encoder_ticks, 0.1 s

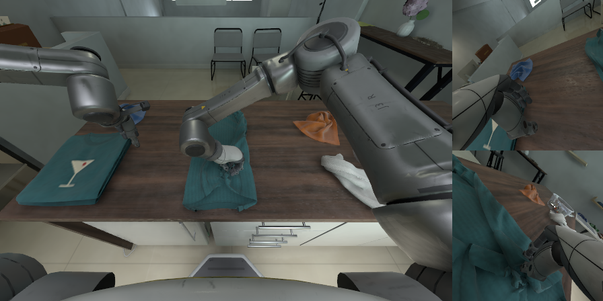R joints 103 20 -102 100 -88 95 -12, 465 -14 892, 0 0 -100, 32 -95 0, 0, tips 17 40 134, 26 54 136, 5 52 135, -11 51 131. L joints 108 83 -106 127 -113 77 -77, 515 322 1004, 0 0 -100, -82 -57 0, 40, tips 14 -23 134, 25 -79 135, 6 -78 135, -11 -79 131. Torso joints 681. Base. Head 0 49. Camera 133 2 1377, 66 0 -75, 0 -100 0
3225,2276,882,3180,1043,3134,1910,0,17,40,134,26,54,136,5,52,135,-11,51,131,3282,2996,842,3490,764,2924,1172,40,14,-23,134,25,-79,135,6,-78,135,-11,-79,131,681,0,0,2048,2048,2602

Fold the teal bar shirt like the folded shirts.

3218,2254,882,3160,1041,3133,1912,0,23,81,112,18,29,123,6,39,128,-11,52,131,3282,2996,842,3490,764,2924,1172,40,14,-23,134,25,-79,135,6,-78,135,-11,-79,131,681,0,0,2048,2049,2601
